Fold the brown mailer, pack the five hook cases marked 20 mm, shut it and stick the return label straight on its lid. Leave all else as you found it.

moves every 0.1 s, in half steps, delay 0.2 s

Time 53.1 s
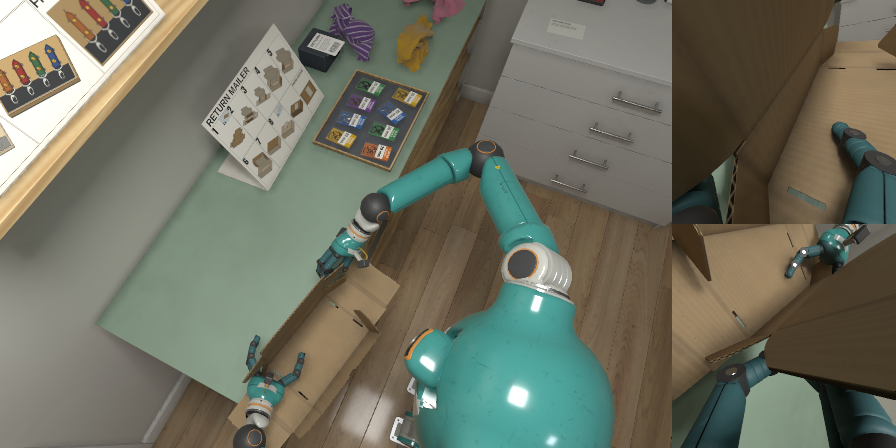C564 R484766345446567449433429478000t500498643i512504645m488503645e582726404 L451787301516539591593525473107t500563645i512439646m488439647e487766189

R565520559490496530500t500489502i500509500m500509501 Lt500496502
R563522560489496532500i500508500e605528480
R564526562489496534500i500503500e599544470
R568532563489496534500
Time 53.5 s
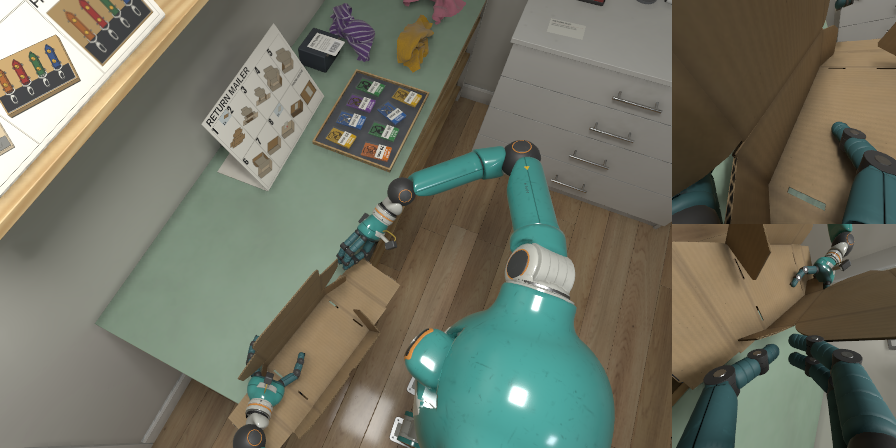C564 R500769357436548440454414480013t500484646i512516646m488514647e610729402 L451788301516539591593524473107t500562646i512439646m488439647e487766189

R572542562487498532500i500499500m500501500 Lt500496501
R574548559486500531500
R571560554484500531500e546612419 Lt500497500
R559570544484498529500e516612422
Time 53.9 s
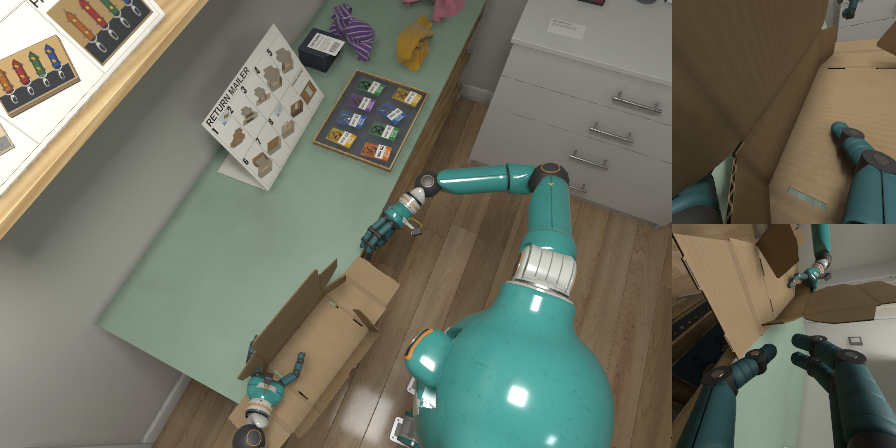C564 R515776370429526435476404487015t500483646i512516646m488515647e628745391 L451788301517539591593524472106t500562646i512439646m488439647e487766189

R536582530485498527500e483594438
R506590516486498523500e453578457
R478594507487498519500e426570468
R469584500489500512500e423554478
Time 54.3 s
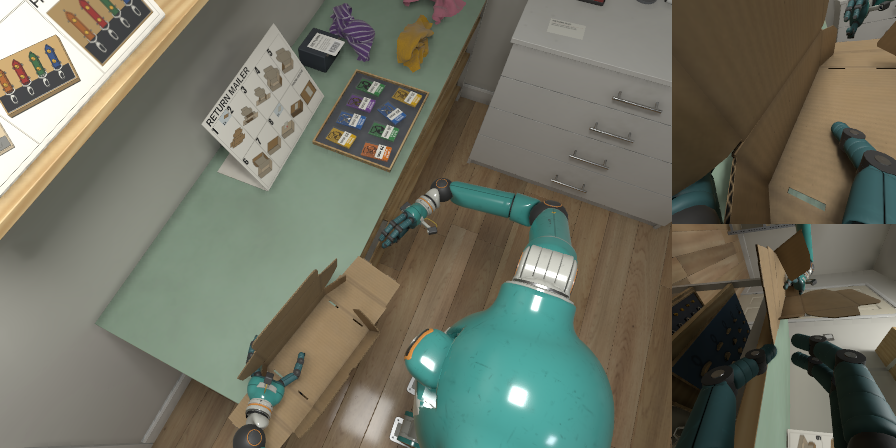C564 R524789377426506433495400497015t500483646i512516646m488515647e629762379 L451788301516539591593524473107t500562645i512439646m488439647e487766189

R480546497
hold
hold
hold
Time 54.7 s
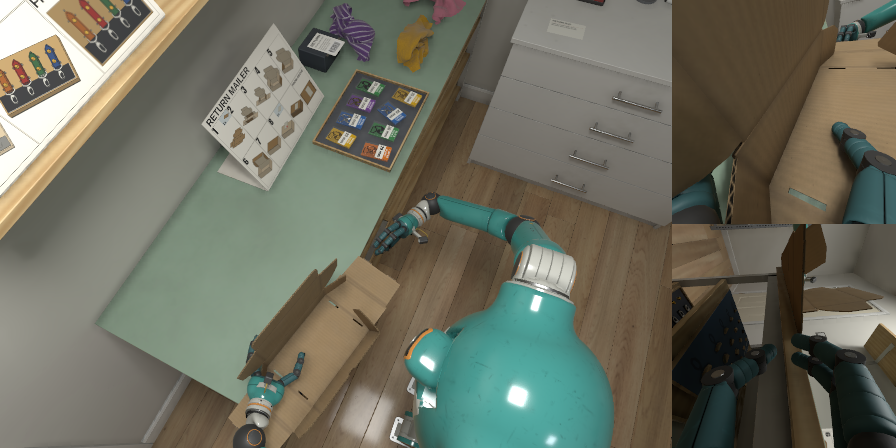C564 R520802377426496433502400503015t500483646i512516646m488515647e616773374 L451788301516539591593524473107t500562645i512439646m488439647e488766189

R513464499507508496500t500497500i500502500m500503500e551492487
R530426497513518489500e600474481
R535412493518522486500e613450486
R523414490522522485500m500501500e599434499
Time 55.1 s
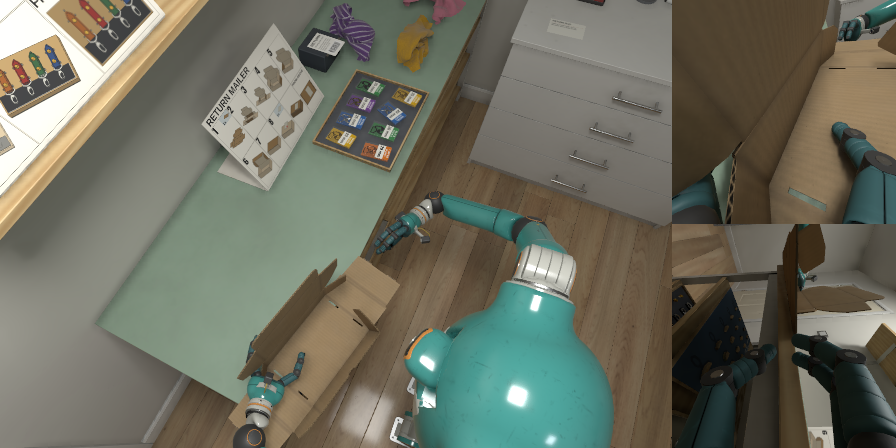C564 R522797377423500436500400499018t500482646i512517646m488517647e620772373 L451788301516539591593524473107t500563645i512439646m488439647e487766189

R507422483525516484500t500492500i500509500m500508500e571422521 Lt500497501
R495436474526504480500m500508500
R481442468527496476500
R473448462527494474500t500500499i500501500m500501500
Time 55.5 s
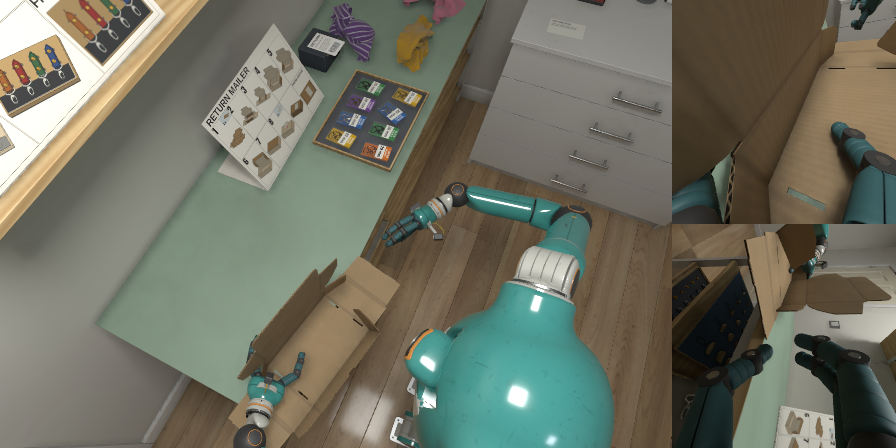C564 R525778373417524449484403480031t500475646i512523646m488523647e643753377 L451788301516539591593524473106t500562645i512439646m488439647e487766189

R466456456527494476500t500493500i500507500m500507500
R463462451527494476500t500490500i500510500m500510500
R465470452527496476500e423356565
R470478455522496479500e418388543
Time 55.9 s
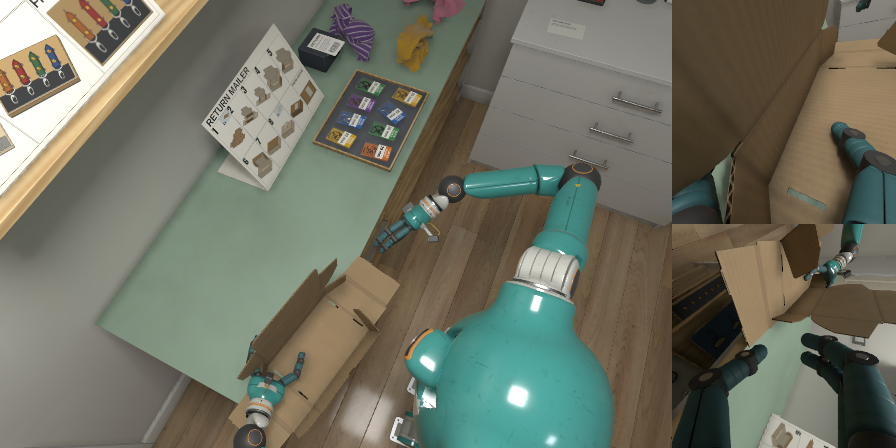C564 R519769363427549454468414459045t500468646i512530647m488530647e635725394 L451788301516539591593524473106t500562645i512439646m488439647e487766189

R474480458520496480500e430448529 Le505502495
R470484457520498478500t500490500i500510500m500510500e432520523 Lt500497501
R462482455524500479500t500490500i500510500m500510500e418574522 Lt500498501
R457486450525500478500e384602517
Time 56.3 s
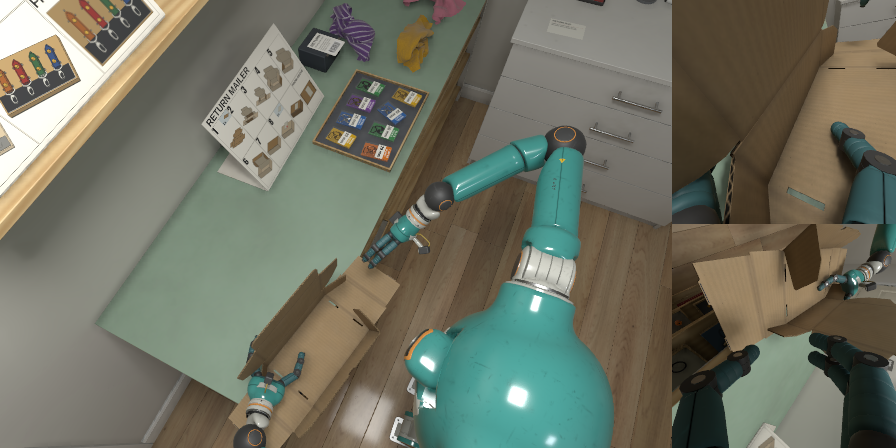C564 R513764354437567462457429445058t500462646i512537647m488537647e619713402 L451788301516539591593525473106t500562646i512439646m488439647e487765188

R453484444527498476500e346596505
R447486441529498477500t500494500i500506500m500507500e317570489 Lt500499501
R445490440529498475500t500494500i500506500e308532474
R445496440531494475500e315504457
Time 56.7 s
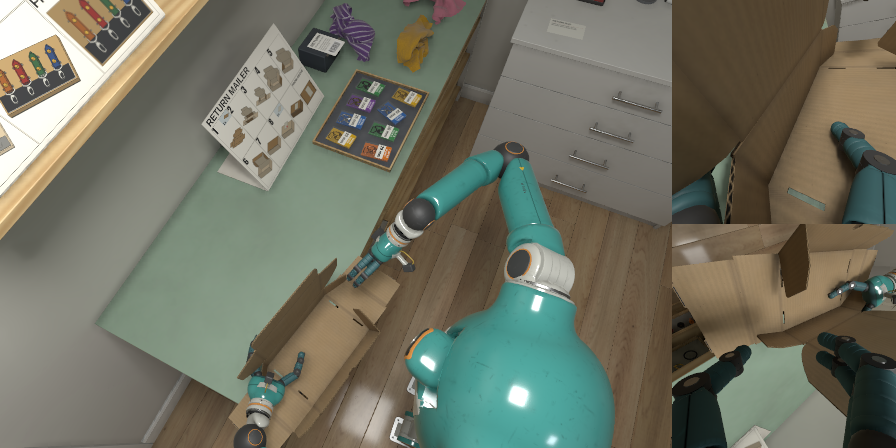C564 R505762344448581474448446434073t500454646i512545646m488545647e598729404 L451788301516539591593524473106t500562646i512439646m488439647e487765188

R442506439531486477500
R436522438528482479500
R433538441526480480500
R437550448525480482500 Lt500499500
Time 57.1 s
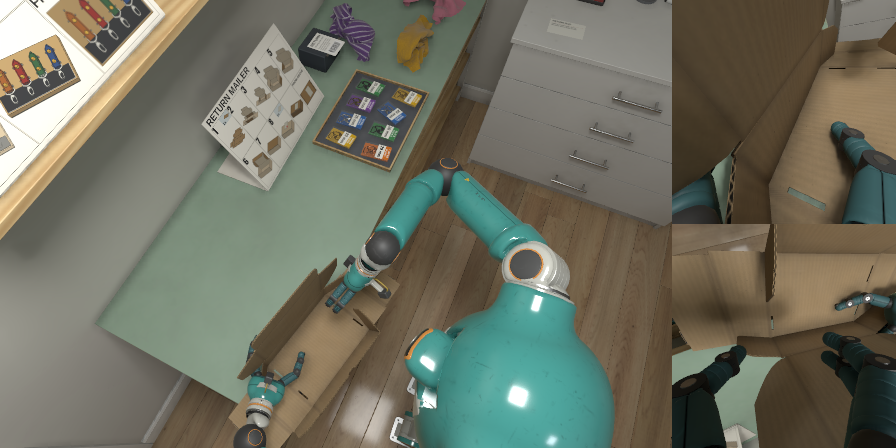C564 R492763331464593491445471421084t500449646i512550646m488550647e559732395 L451788301516539591593524473106t500562646i512439646m488439647e487765188

R448556463525480484500
R459560481518484486500
R471568501
R480568511
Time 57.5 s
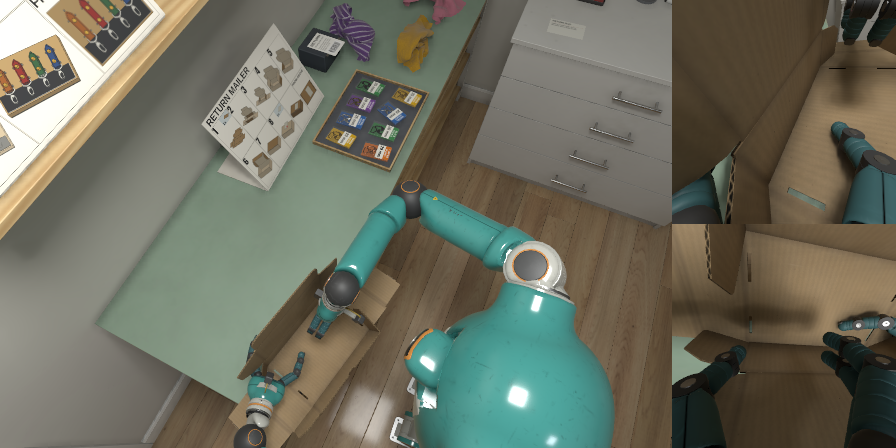C564 R479775321480598506456496410084t500449646i512550646m488550647e534732377 L451788301516539591593524473106t500562646i512439646m488439647e487765188

R489558510499500502500
R495546505 L500518500
R498536501 L500514500
R499524502
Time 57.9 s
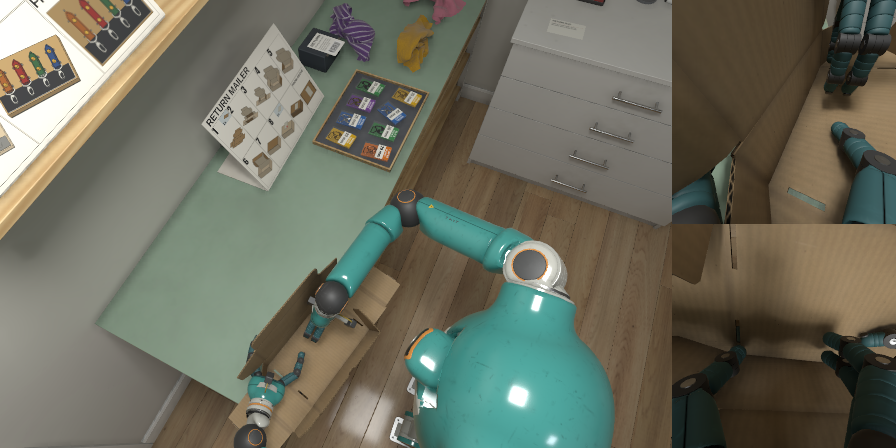C564 R476788323480598507457497410084t500449646i512550646m488550647e535738376 L451788301516539591593524473106t500562646i512439646m488439647e487765188

R501514502 Lt500500501
R498514508501498498500 L497514503498496506500t500500501
R492514516501494498500i500501501 L496514509498492506500t500501500
R483514526500490500500 L493514517498488506500t500499500
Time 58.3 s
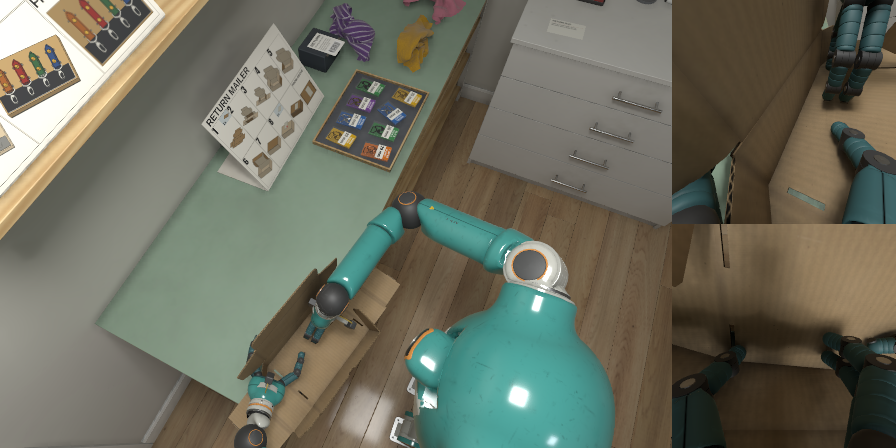C564 R476790323479598506457497410084t500449645i512550646m488550647e536738376 L451787301515539591593525474107t500562646i512439646m488439647e487765188

R479514534500488500500t500499500 L492514521498486506500t500499500
R479514534500488500500 L491514520498486506500i500500501
R479516532500488500500i500500501 L491514520500486506500
R479516532500490500500 L492514521498486506500
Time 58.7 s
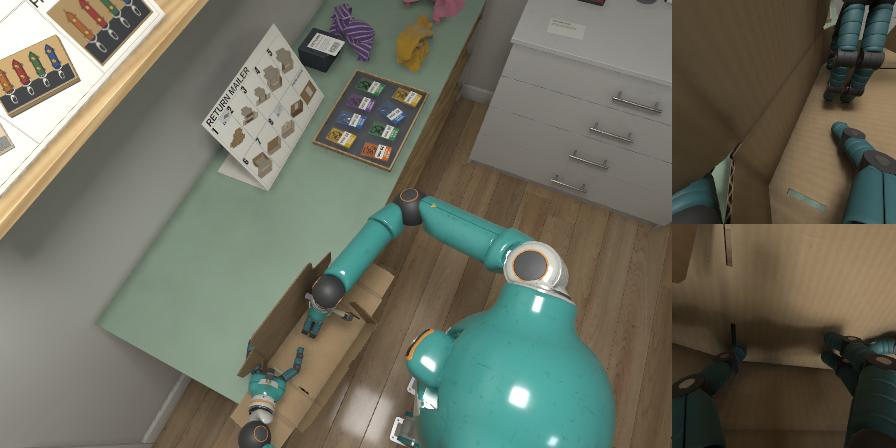C564 R474789327480598505463497407084t500449645i512551646m488550647e537737377 L450787304509539592595525480107t500562646i512439646m488439647e487765189

R479516532500488500500 L492514521498486506500t500499500i500501500
R477516533501488502500t500498501 L492514521498486506500
R477516531501488502500 L492514521498486506500
R482516528500490500500 L493514517498490506500
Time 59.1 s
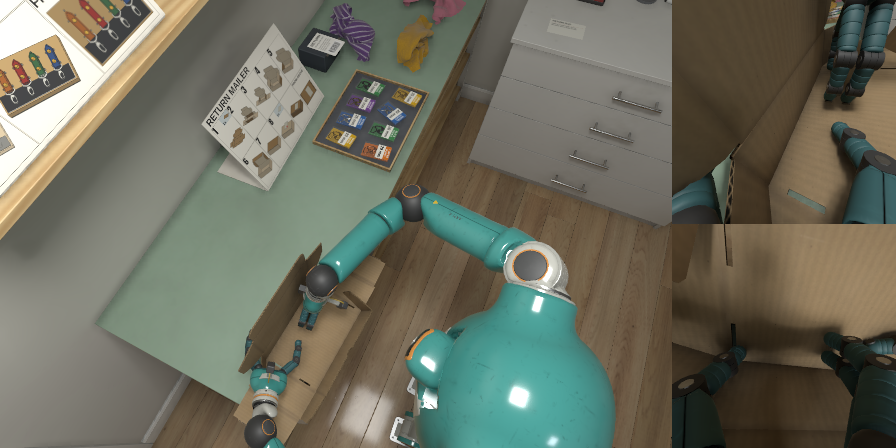C564 R469789333479598503472497404084t500449645i512551646m488550647e538735380 L448787307499539592596525490106t500562645i512439647m488439647e487766190

R489516518 L497514512
hold
Ri500499501
hold
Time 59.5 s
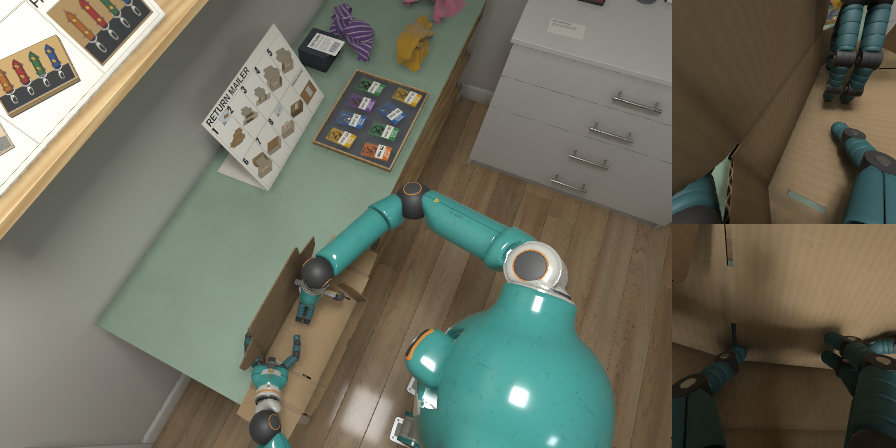C564 R468789336479598502477497403084t500449646i512551647m488550647e538735380 L447787309496539592597525494106t500562645i512439647m488439647e487767191

Rt500497500 L497508503t500501501
Ri500499501 L495498497
L495494488499504504500t500498500i500501500m500501500
L501494480502512501500t500491501i500506501m500506501
Rt500496500i500498501 L509498473503518497500t500483501i500512502m500513502
L513504473501520496500t500475500i500519501m500519501
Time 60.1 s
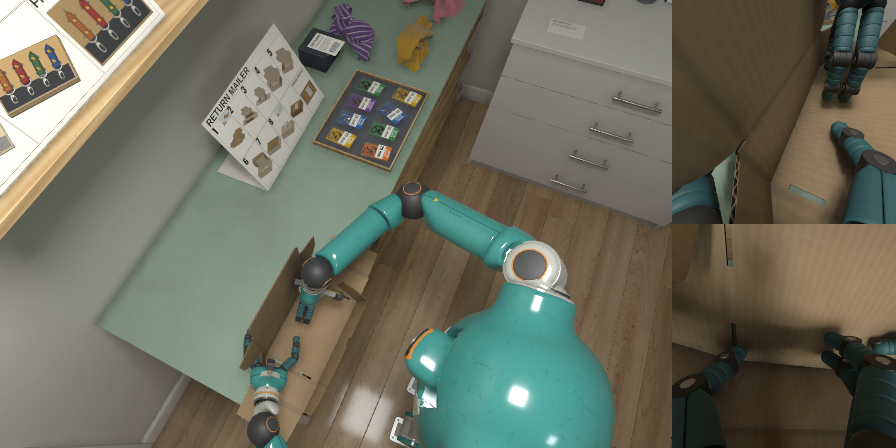C564 R468789336479598502477497403084t500449645i512551647m488550647e538735381 L447786307498538592596526491104t500561646i512439647m488439647e487766190

L513506474501522498500t500485500i500512501m500512501
L509508482500520500500t500489499i500510500m500509500
L505512489498516499500t500517499i500493498m500492498
L501516496t500515499i500491498m500489498
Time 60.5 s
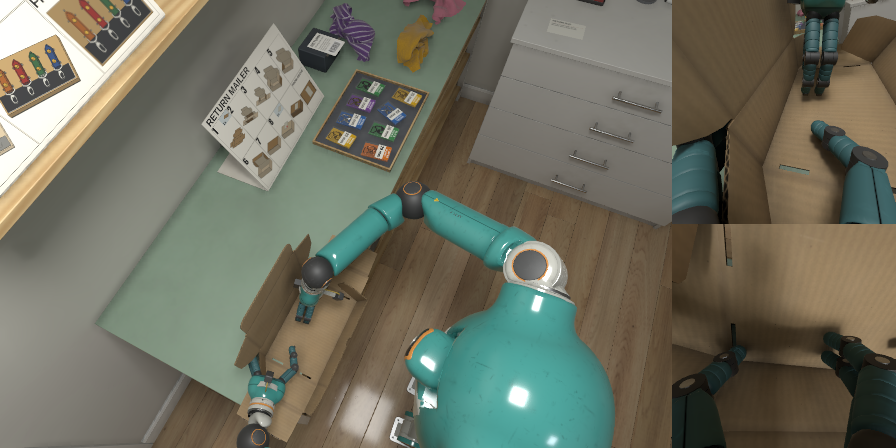C564 R467789336479598502477497403084t500449645i512551647m488550647e538735381 L451786301515537592594524475064t500538647i512456648m488456648e488766188

Rt500496501 L498520499t500513499i500490498m500488498
L498526501i500495499m500492498
R500510506500506500500 L500528500m500499499
R503500505500518500500 L500528500i500499500m500502500
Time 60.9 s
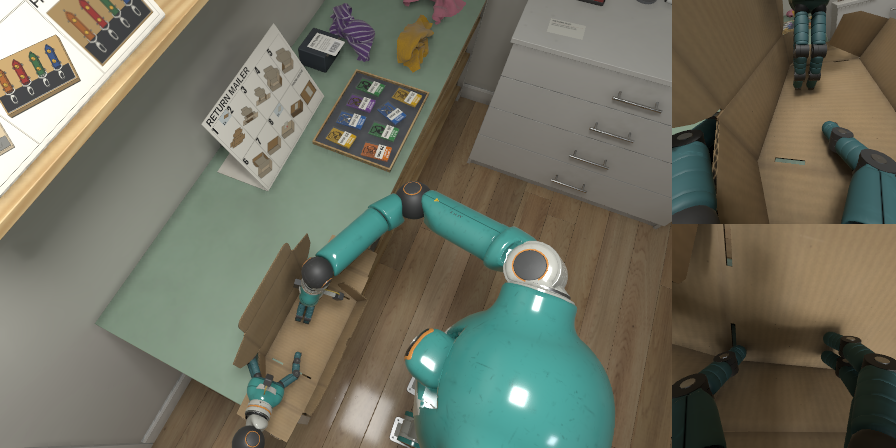C564 R467789336479598502477497403084t500449646i512551647m488550647e538735380 L451788300518537591593524472088t500552646i512447646m488446646e488766189

R507486504500526500500 Lt500503500m500503501
R510474503501530498500t500497499
R515468506496524501500t500504499i500497499m500496500 Li500501500
R524472519487512503500t500506499 Lt500503500m500501500
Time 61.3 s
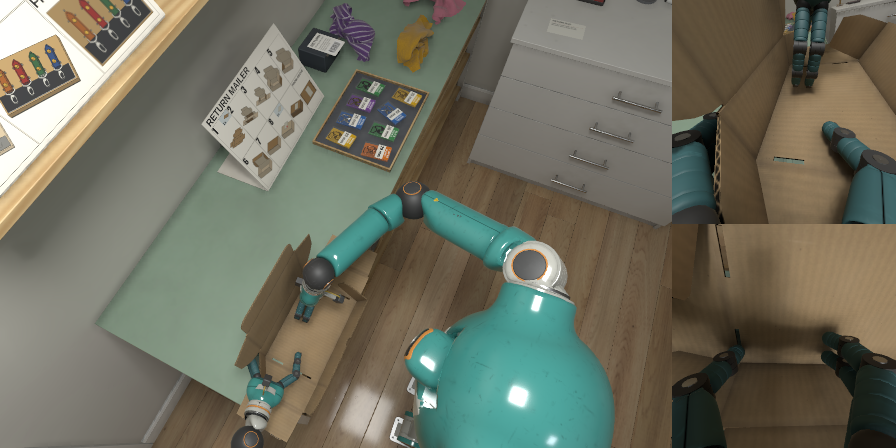C564 R469786337480598506461497408087t500446646i512549648m488550647e538734381 L451789300520536591594521472088t500552645i512446646m488447646e488766190

R532478535481504503500t500513500i500490500m500490500 Lt500504500
R534482542477502502500t500506500i500498500m500497500
R532486542477500502500t500499500i500498500m500499500 Li500501501
R531492541477500502500t500504500i500495500m500495500 Lt500504500i500502501
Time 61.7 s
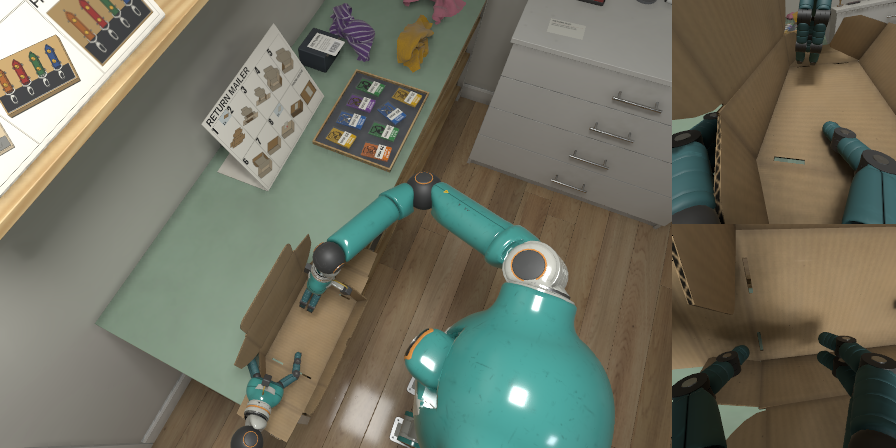C564 R476781343477597495456485412070t500456646i512543647m488543647e548734389 L451789300520536591594521472088t500552645i512447646m488448647e488766190

R529498547477500502500t500508500i500488500m500488500
R525502554476498504500t500511500i500488500 Lt500505500
R524504558474496504500t500512500i500488500m500488500
R524504558474496504500t500512500i500488500m500488500
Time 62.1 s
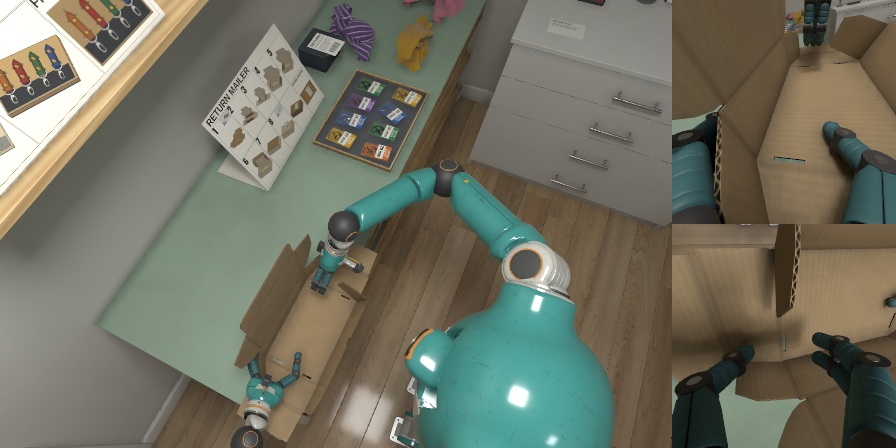C564 R483780352475594478457468415056t500462646i512534647m488535647e564734397 L451789300520536591594521472087t500552645i512448647m488448647e488766190

R525504548476498504500t500512500i500487500m500487500
R527506532476498504500t500513500i500489500m500488500
R535510517474498505500t500506500i500494500m500494500 Lt500505500i500500499
R547516504474496505500t500506500i500494500m500494500e564510509
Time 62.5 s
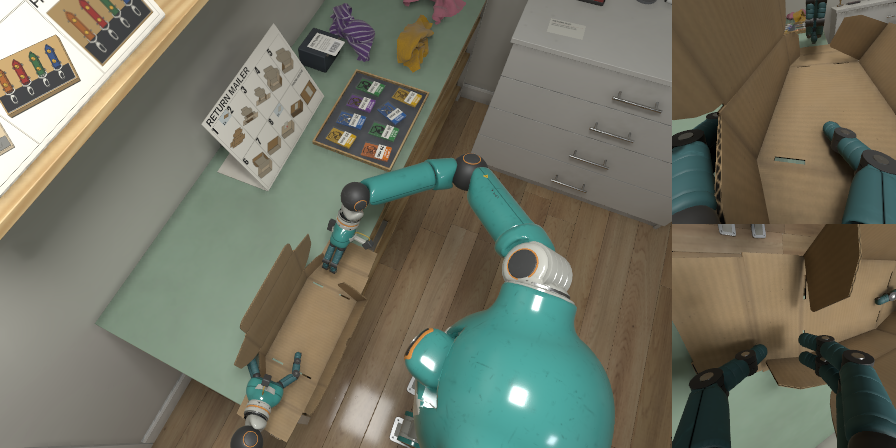C564 R489780362473588460460452422027t500476646i512520647m488521647e577736400 L451789301520536591594521472087t500553645i512448647m488448647e488766190

R552520491476496506500t500506500i500494500m500494500 Lt500506500
R547522479480498505500i500494500m500494500 Li500499500
R532518463484498504500t500506499i500493499m500494499
R515514442489498503500t500506499i500494499m500494499
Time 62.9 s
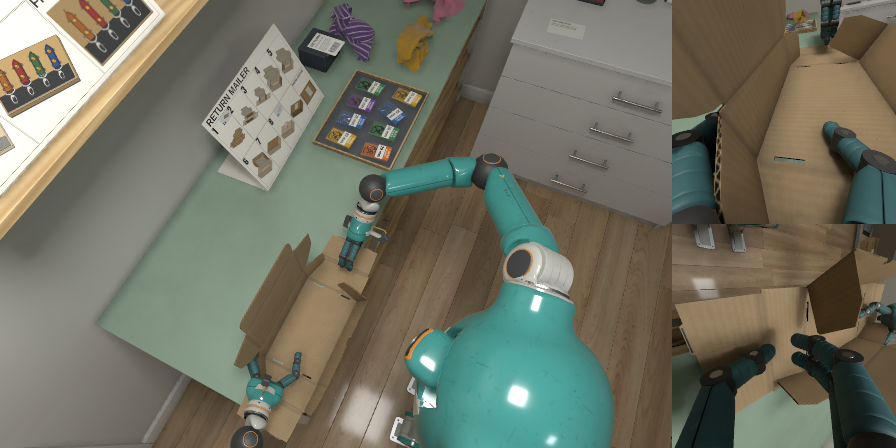C564 R498783360470579446464438430014t500483646i512514647m488515647e588738401 L451789300520536591594521472087t500553646i512448646m488448647e487767190

R490510429t500505500i500494500m500494500
R458504431498500499500t500504500i500495500m500495500
R441500433t500504500i500496500m500495500
R453500428t500505500m500497500
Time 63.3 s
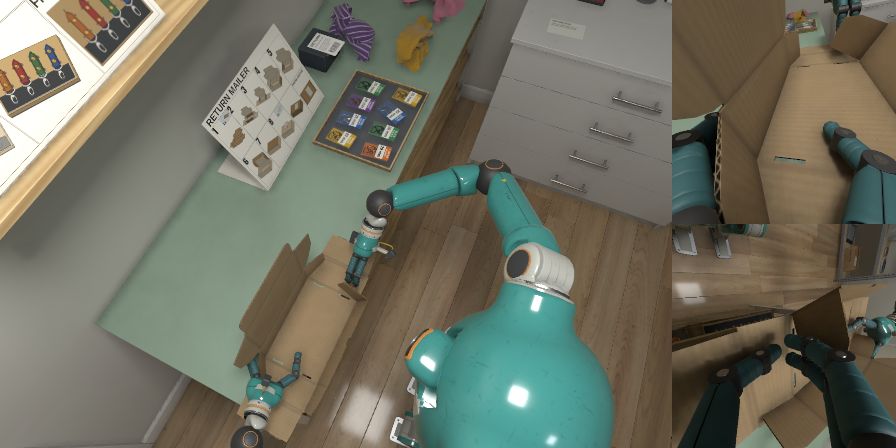C564 R497786345469574441466433434000t500490645i512507647m488507647e587744399 L451789300519536591594521472088t500553646i512448646m488448647e487767190

R479500424t500505498i500496498m500496498 Lt500506499
R507500427t500512494i500490496m500490495 Lt500506499
R518500447t500519489i500485493m500484492
R510502476t500520488i500484492m500483492
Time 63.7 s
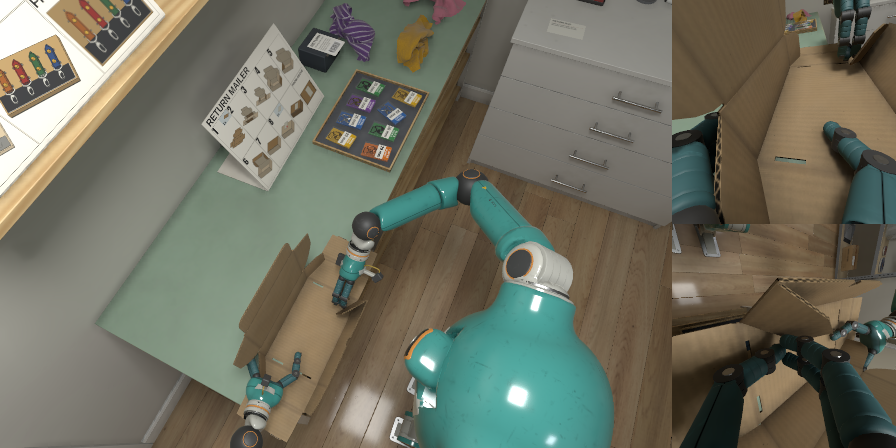C564 R492786330469574441466433434000t500495644i512502645m488503646e577748395 L451789301519536591594521472088t500553645i512448646m488448647e487767190

R502502494m500485492
hold
hold
Lt500506500
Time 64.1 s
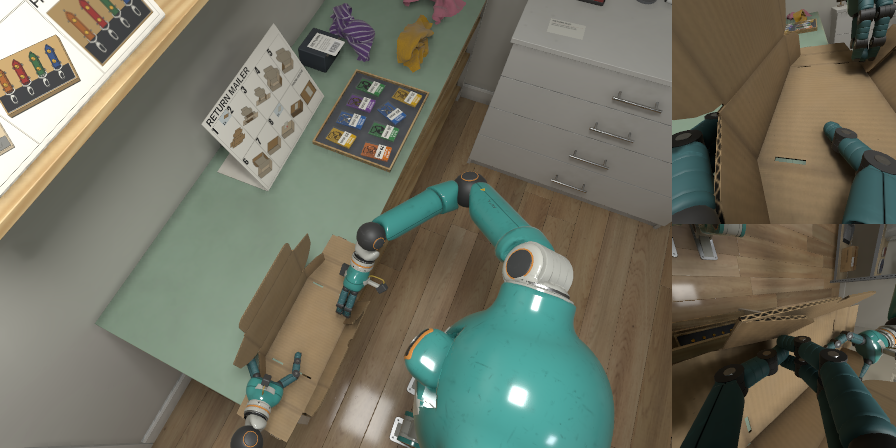C564 R494786326469574441466433434000t500497643i512500645m488500645e577749395 L451789301519536591594521472089t500553645i512448646m488448647e487767190

hold
R498504501 Li500500501
hold
Lt500507500
Li500501500
hold
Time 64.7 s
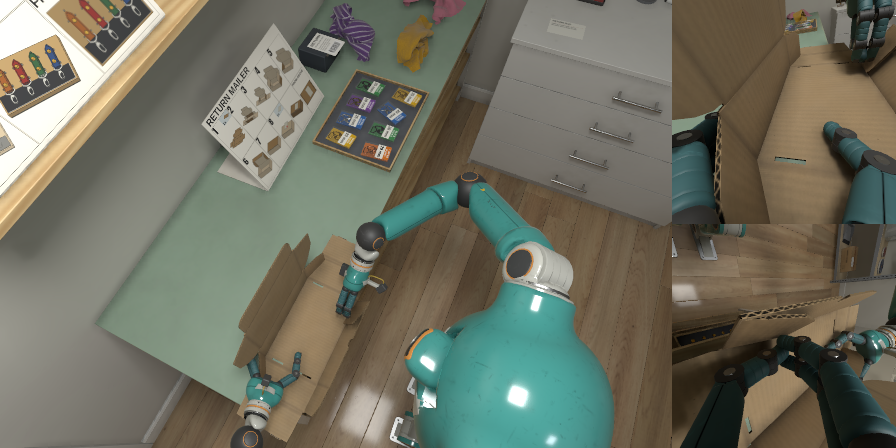C564 R493786326469574441466433434000t500497643i512500645m488500645e577749395 L451789301519536591594521472089t500553645i512448647m488448647e487767190

R497502505
R481502532496508493500
R466502566491516485500
R469502585490522485500
R482500592487524488500 Li500500499
R493496595484526490500
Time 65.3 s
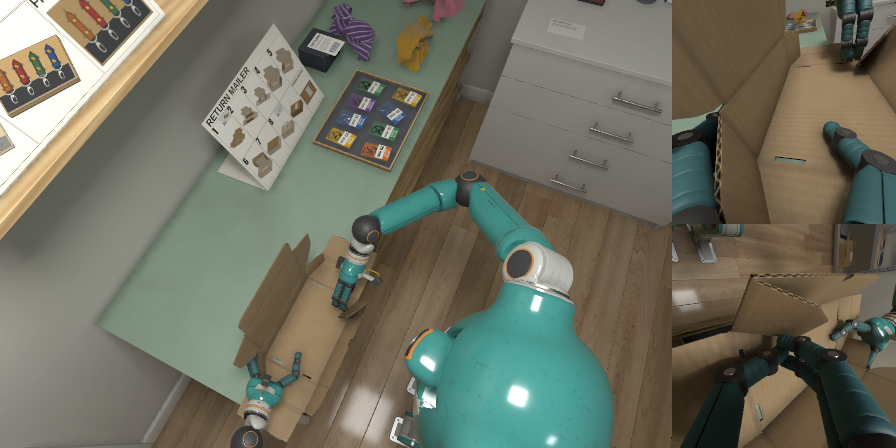C564 R489786336469574440457433440000t500497643i512500645m488500645e578747396 L451789301519536591594521472088t500553646i512448647m488448647e487767190

R499494597482528489500
R498494593482528489500e532484511
R496494588482528491500
R486492585482528491500
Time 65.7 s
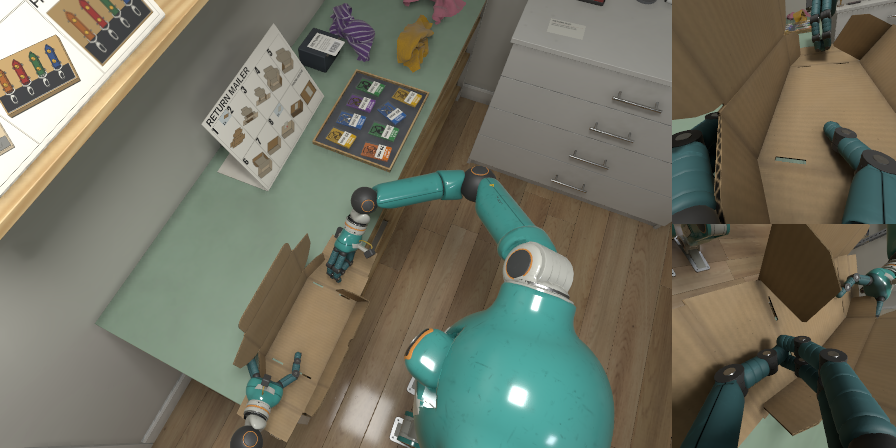C564 R488785357463569438441431459000t500497643i512500645m488500645e585745398 L451789301519536591594521472088t500553646i512448646m488448647e487767190

R478496583480528489500
R465494571478530488500
R454496556480530491500 Li500500501
R439498534486524498500
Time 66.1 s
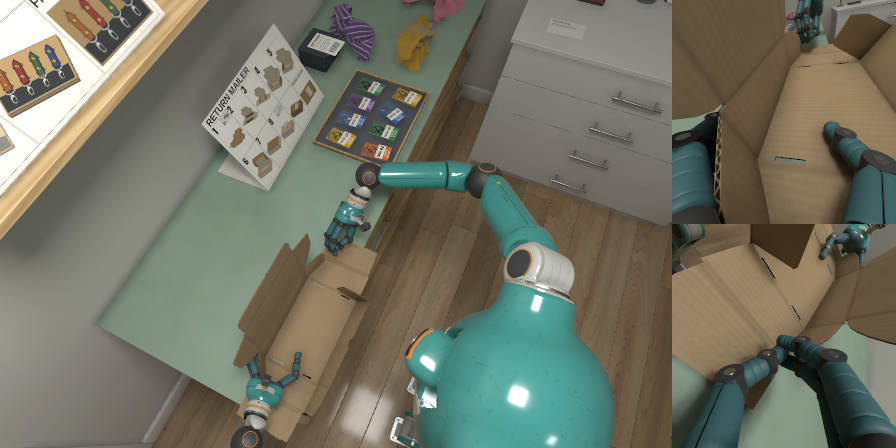C564 R486783373455563437431431480000t500497643i512500645m488500645e585744398 L451789301519536591594521472088t500553646i512448646m488448647e488766190

R430504515493516504500
R435508495497510505500
R451512483497506505500
R468514465
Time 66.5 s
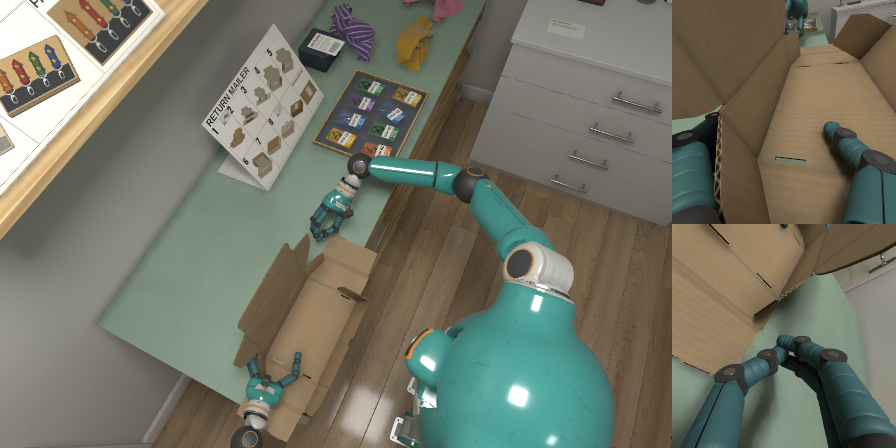C564 R473782381445557438428431501000t500497643i512500645m488500645e577747396 L451789301519536591594521472089t500553646i512448647m488448647e487766190

R484516450499502502500e500512494
R514516446504504501500e534508505
R544514450508506500500e564502515
R560506445515508498500
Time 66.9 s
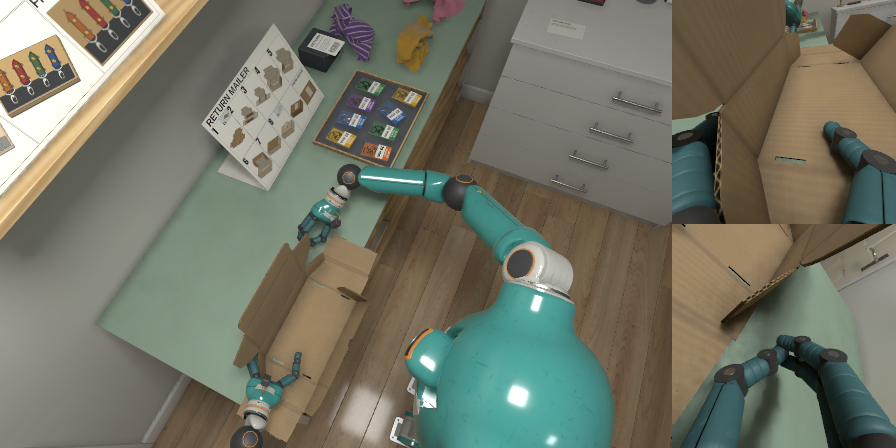C564 R466785372442555440430429504000t500497643i512500645m488500645e575750394 L451789301519536591594521472089t500554646i512448647m488448647e488766190

R559502433522508493500 Li500500499
R537500421526510496500
R515502411522512502500
R486500413519514507500
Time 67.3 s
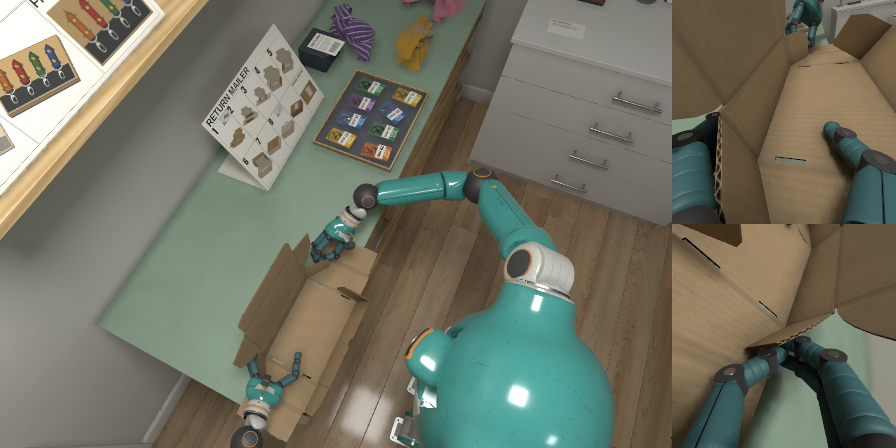C564 R478787360440564452428431498000t500497643i512500645m488500645e586745398 L451789301519536591594521472088t500553646i512448647m488448647e488766190

R456498424518518511500
R438498444513520514500 Lt500507499
R434500466508518517500
R455500484505512512500 Li500500501
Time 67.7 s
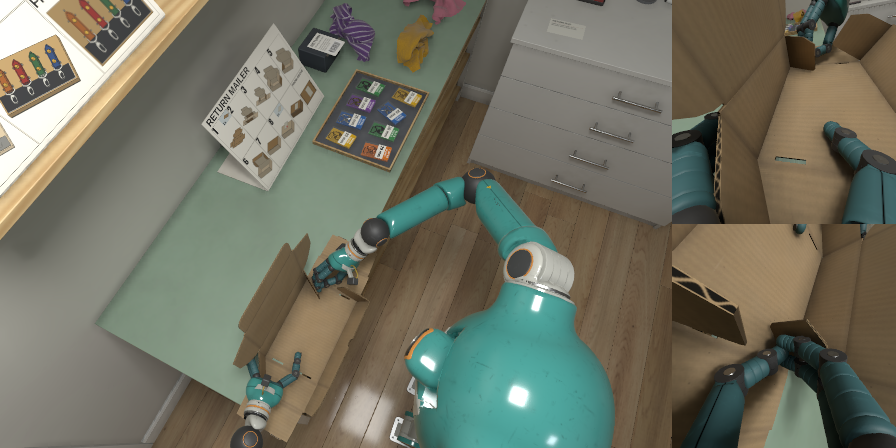C564 R474787344433566466431427496000t500497643i512500645m488500645e581749395 L451789301519536591594521472089t500553646i512448646m488448647e488766190

R481500495
Rm500487493
R497502503
hold
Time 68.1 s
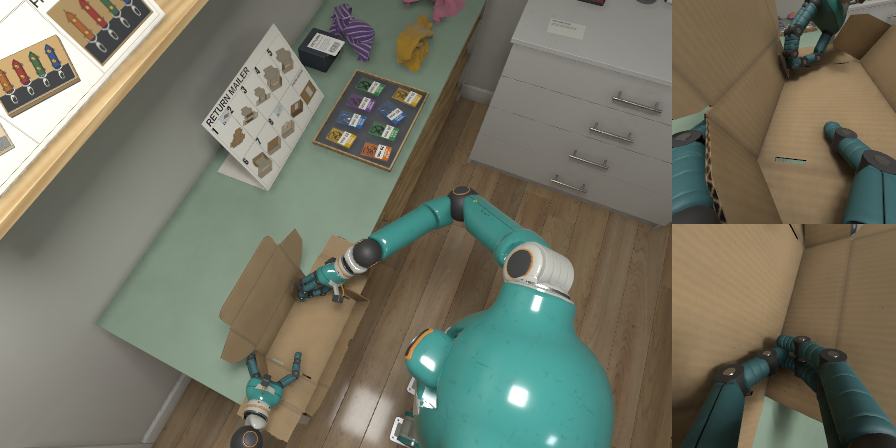C564 R465786339425561475437422499000t500497643i512500645m488499644e574757389 L451789301519536591594521472089t500554645i512447647m488448647e487766190

R509490506499492496500
R524472510499484489500 Li500502500
R534462513497482487500
R536462512495480486500
R540448515495474488500e518440534 Lt500506500
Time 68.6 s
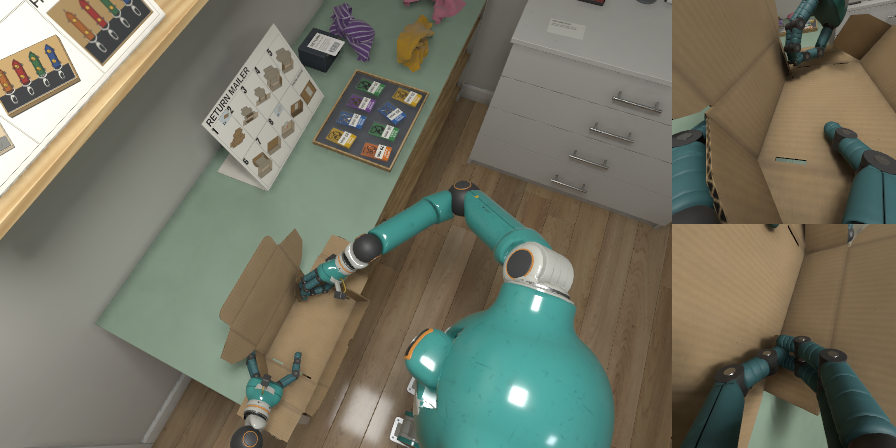C564 R469782340430564470434425494000t500497643i512500645m488500645e575749394 L451789301519536591594521472089t500554645i512447647m488448647e488766190

R544434522496468493500
R549440527497464495500t500514493i500490495m500491495
R550454532496464499500t500503498i500500499m500500499
R554480539491474510500t500494501i500508501m500508501
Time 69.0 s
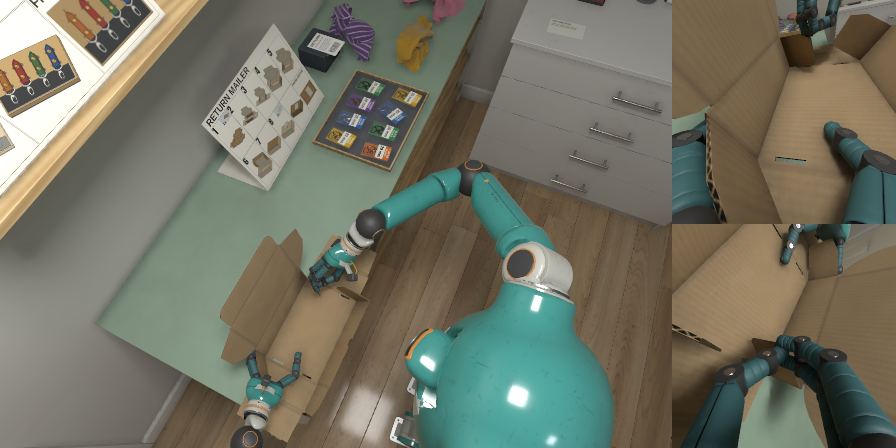C564 R478770343442568455431430483000t500497643i512500645m488500645e580736401 L451789301519536591594521472089t500553645i512448647m488448647e488767190

R560500549488486524500t500495502m500507502
R566514557487492532500t500488502i500512502m500513502
R568520563489494534500i500510501m500510501
R568526565489496534500 Lt500506499
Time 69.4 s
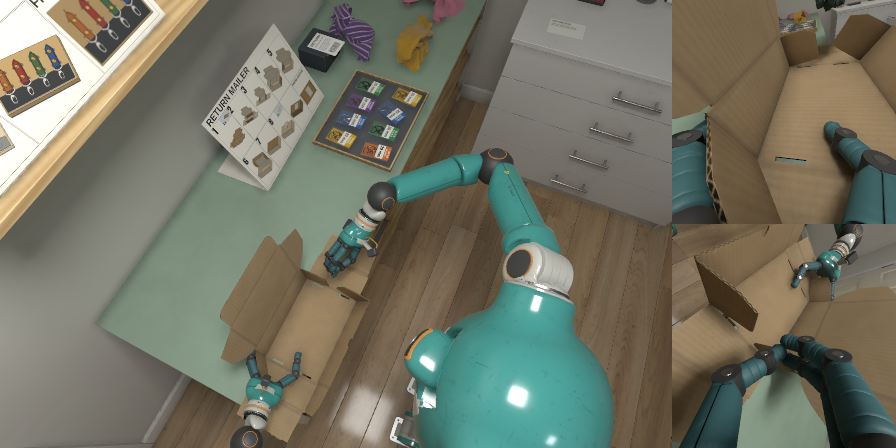C564 R491766352443559442443421476000t500492645i512507646m488507646e600735402 L451789301519536591594521472089t500553646i512448647m488448647e488767190

R566530563489496534500
R568538563487498534500
R572544562486498531500
R572554556484498529500
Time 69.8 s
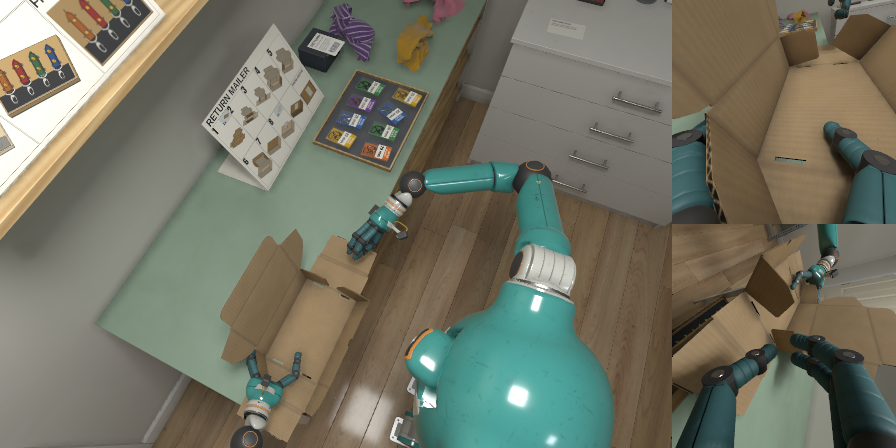C564 R506771365433538436465408482015t500483646i512515647m488515647e621748392 L451789301519536591594521472088t500553645i512448647m488448647e488767190

R565564550484498529500e524568440
R545574535484498529500e495566449
R522582518485498525500e468566456 Lt500505500
R495592505486498521500e441564464 Li500502500
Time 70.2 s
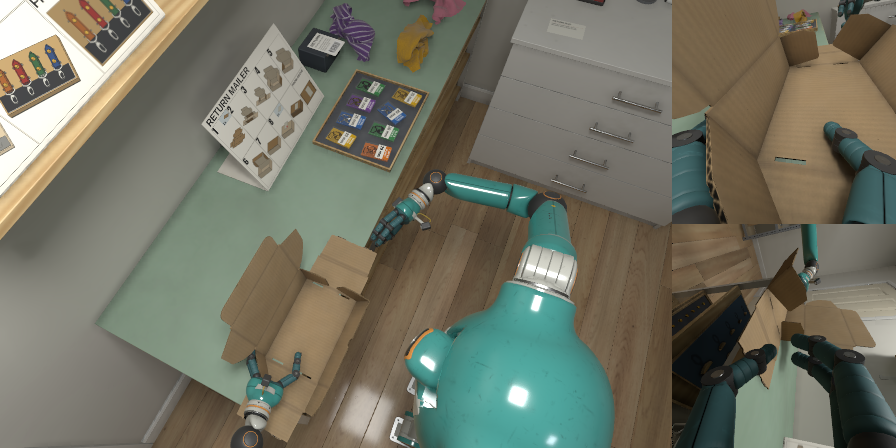C564 R521782377428515432487401492015t500483646i512516647m488515647e627763379 L451789301519536591594521472089t500553645i512448647m488448647e488767190

R475596500488500515500
R478568498492500508500
R490528497 Li500501500
hold
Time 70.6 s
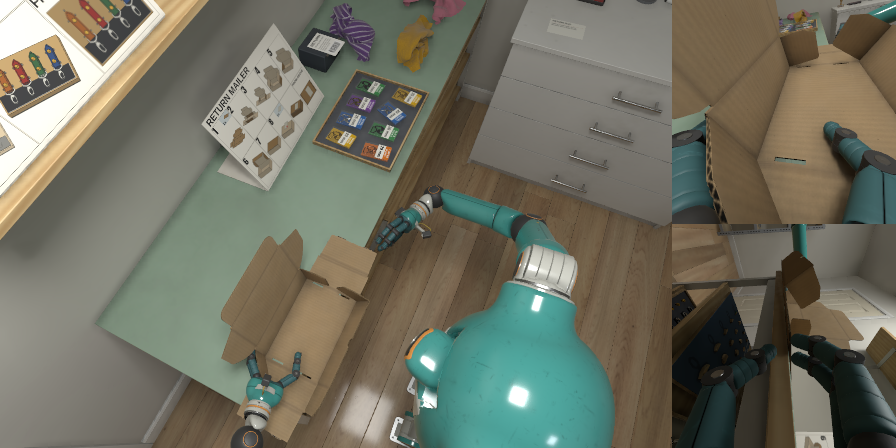C564 R521799379427498431501400502015t500483646i512516647m488515647e617773374 L451789301519536591594521472088t500553645i512448647m488448647e488766190

R498500499
hold
hold
R481502470496500501500 L506524500t500502501m500501500
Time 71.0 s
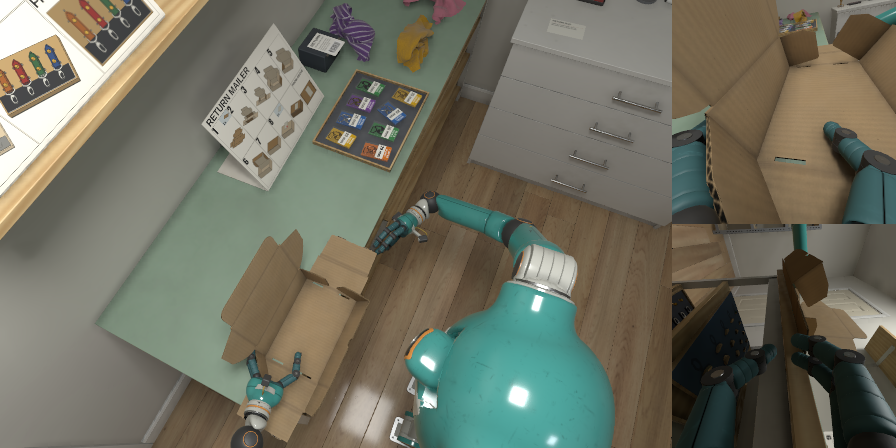C564 R520802378427496431502400503015t500483646i512516647m488515647e614774373 L451789301519536591594521472088t500553645i512448646m488448647e488766190

R463502443491500504500 L509526498t500492501i500507501m500507501
R468488450 Lt500484500i500514500m500513500
R482468475500500500500t500496500i500504500m500504500 L504524499t500479499i500518500m500517500
R485450494512498493500t500493500i500509500m500508500e528474526 Lt500484499i500513500m500511500
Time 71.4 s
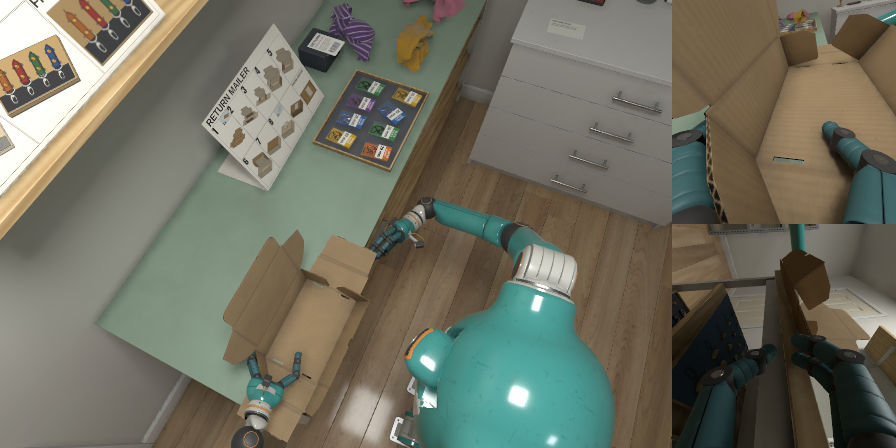C564 R515802370428492431504400507015t500483646i512515647m488515647e613778369 L452789300520536591594521472081t500549646i512450647m488451647e488767189

R481440503524498486500i500510500m500507500e529454549 Li500511499m500508499
R474438504533496486500t500496500i500509500 Lt500494499i500512499m500509499
R473442501534494488500t500497500i500508500m500503500 Lt500498500i500509499m500506499
R470450496536492491500t500489500i500516500m500510500 Lt500500501i500507499m500504499
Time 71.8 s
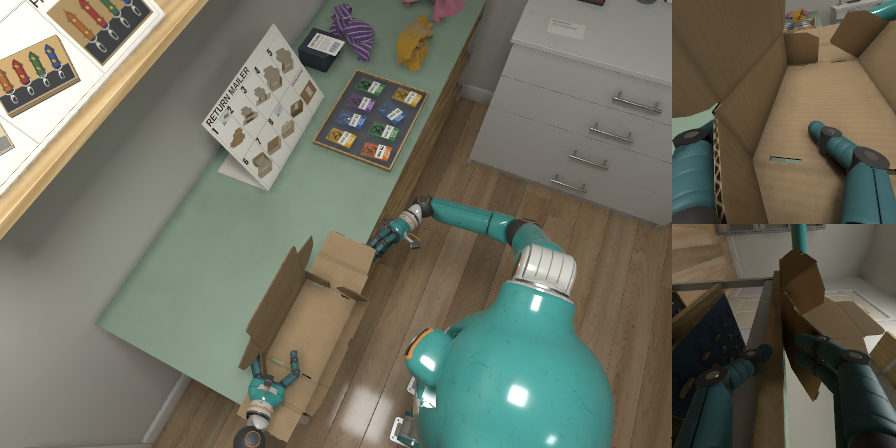C564 R511791369428506430498400494028t500477646i512522646m488522647e618770377 L452790300519536591593522472060t500536645i512458647m488460647e488767189

R471456492535490493500t500488500i500518499m500512500 Lt500502501i500506500m500503500
R480466491521492489500i500516499 Lt500503501i500505500m500502500
R490476489505498483500t500497500i500509500m500503500 Lm500501500
R497482489490502477500t500493500i500511499m500507500 Lt500504500i500504500
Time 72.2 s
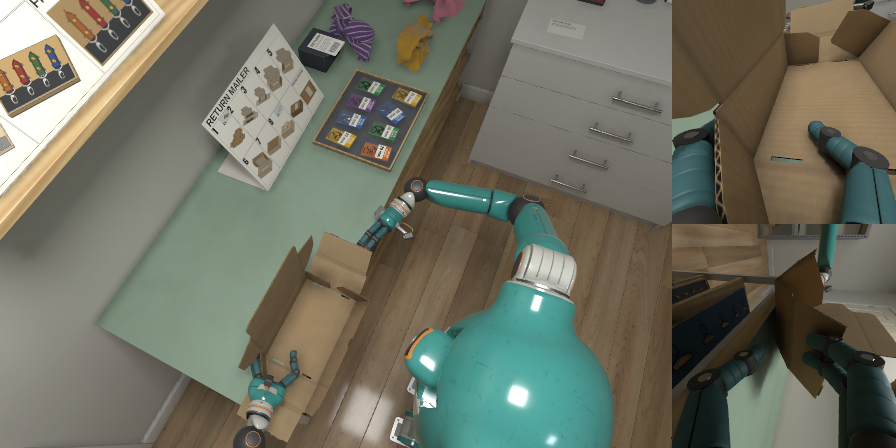C564 R505781368434528431492405469051t500467646i512537646m488532647e615759387 L452790300519536591593522472060t500536645i512458647m488460647e488767189

R499484487480504474500e492472521
R499488487477506471500i500508500 Lm500501500
R499490489475506471500t500496500i500506500m500505500 Lt500505501
R499488487475506471500t500496500i500506501m500505500 Li500504500
